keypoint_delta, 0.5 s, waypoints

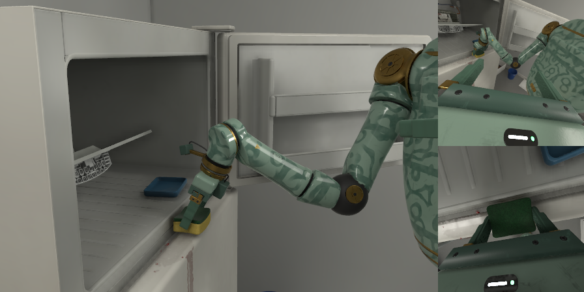R -64 374 929, -40 91 12, 27 -1 96, 81. L 285 88 510, -21 19 96, 97 -4 23, 110. Camera 365, 0 22 98, 100 0 0

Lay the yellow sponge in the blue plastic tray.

R500500500502500504498500496 L500500500
